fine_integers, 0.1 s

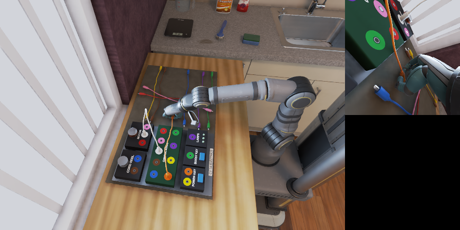R 513 -7 912, 0 -25 -97, 100 0 0, 1, tips 15 28 90, 16 47 92, 6 37 55. Base. Camera 436 521 1623, 9 -61 -79, -99 -14 -1
51290,-664,91227,20826,20927,-2621,120,1457,2813,8953,1551,4732,9174,556,3654,5519,0,0,0

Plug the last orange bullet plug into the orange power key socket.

51290,-664,91229,20826,20926,-2620,0,1406,2912,8906,1559,4734,9127,554,3655,5483,9,5,0
